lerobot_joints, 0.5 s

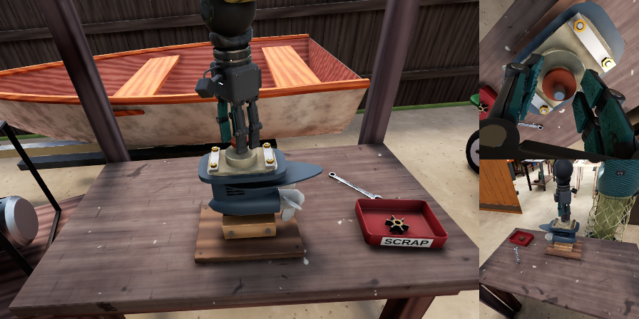R joints 132 33 31 111 -63 -52 -84, 697 -218 286, 0 0 -100, 72 70 0, 47. Torso joints 702. Base. Camera 236 -330 553, 80 20 -56, 20 -98 -7
{"j1.pos": 131.6, "j2.pos": 33.5, "j3.pos": 31.2, "j4.pos": 111.1, "j5.pos": -63.3, "j6.pos": -51.8, "j7.pos": -84.3, "grip.pos": 42, "t1.pos": 702.1, "forward.pos": 0.0, "left.pos": 0.0, "turn_left.pos": 0.0}

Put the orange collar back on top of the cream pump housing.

{"j1.pos": 133.6, "j2.pos": 33.9, "j3.pos": 31.7, "j4.pos": 111.1, "j5.pos": -61.5, "j6.pos": -53.8, "j7.pos": -85.4, "grip.pos": 42, "t1.pos": 702.4, "forward.pos": 0.0, "left.pos": 0.0, "turn_left.pos": 0.0}
